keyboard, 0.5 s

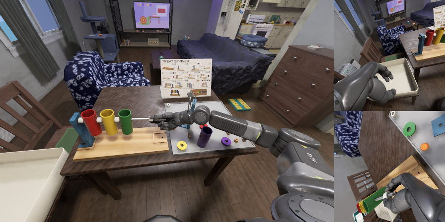R -54 401 392, -99 -8 -14, -14 86 49, 17, tips 15 30 124, 23 61 125, 7 63 125, -10 43 56, -22 42 51. L -587 304 -23, 32 94 13, 37 0 -93, 26, tips 15 -26 124, 24 -67 126, 6 -67 126, -10 -41 66, -21 -39 60. Base. Head -21 37. Camera 579, 2 67 75, 100 -4 0

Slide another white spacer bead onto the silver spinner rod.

R> z6 thumb 0 -12 2 index 1 7 2 middle 0 10 3
